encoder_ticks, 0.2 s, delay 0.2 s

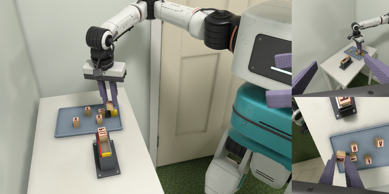R joints 78 100 -82 117 -93 95 -16, 271 -503 97, -15 -10 -98, 56 -83 0, 23. L joints 65 41 -20 141 -84 72 20, 314 12 415, 26 -89 -37, -96 -28 0, 128. Torso joints 304. Base. Camera 719 105 614, -60 -58 -55, -70 72 0
2931,3183,1109,3385,989,3126,1865,23,2790,2520,1818,3650,1095,2871,2280,128,304,0,0,2048

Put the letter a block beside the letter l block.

2940,3150,1146,3344,1038,3179,2059,0,2790,2520,1818,3650,1095,2871,2280,128,304,0,0,2048
